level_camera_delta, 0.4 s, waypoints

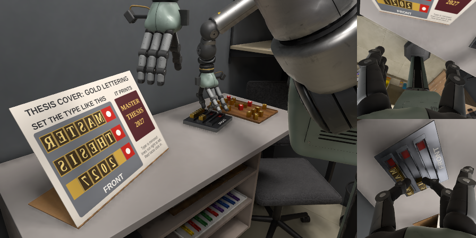R 125 390 1072, 5 100 -4, 57 -6 -82, 23, tips 0 -21 145, 23 95 136, 0 20 147, -23 102 130. L -28 137 619, 0 100 0, 38 0 92, 126, tips 0 76 145, 23 -74 147, 0 -74 147, -23 -74 147. Base. Camera 1316, 0 39 92, 100 -1 0

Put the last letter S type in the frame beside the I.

R528500542500571500499t500501500i500504496m500499500r500501500 L500500500500500500500 B500500500
